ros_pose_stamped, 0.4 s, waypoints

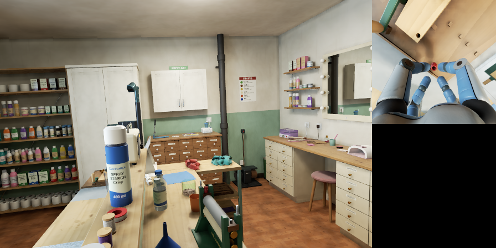R 702 208 65, 1 1 -100, -21 98 0, 32, tips 0 -26 157, 26 0 157, 0 25 157, -25 0 157. Base. Camera 2165 909 564, -99 -11 -10, -10 99 -6
pose: {position: {x: 0.7018, y: 0.2075, z: 0.0651}, orientation: {x: -0.104, y: 0.995, z: 0.003, w: 0.003}}
gripper: {position: 0.0315}
thumb: {thumb_x: 0.0000, thumb_y: -0.0256, thumb_z: 0.1569}
index: {index_x: 0.0258, index_y: 0.0000, index_z: 0.1565}
middle: {middle_x: 0.0000, middle_y: 0.0249, middle_z: 0.1570}
ring: {ring_x: -0.0248, ring_y: 0.0000, ring_z: 0.1568}
base: {forward: 0.0000, left: 0.0000, turn_left: 0.000}

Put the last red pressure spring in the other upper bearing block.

pose: {position: {x: 0.7023, y: 0.2080, z: 0.0390}, orientation: {x: -0.100, y: 0.995, z: 0.001, w: -0.001}}
gripper: {position: 0.0233}
thumb: {thumb_x: 0.0000, thumb_y: -0.0215, thumb_z: 0.1551}
index: {index_x: 0.0193, index_y: 0.0000, index_z: 0.1547}
middle: {middle_x: 0.0000, middle_y: 0.0176, middle_z: 0.1541}
ring: {ring_x: -0.0180, ring_y: 0.0000, ring_z: 0.1540}
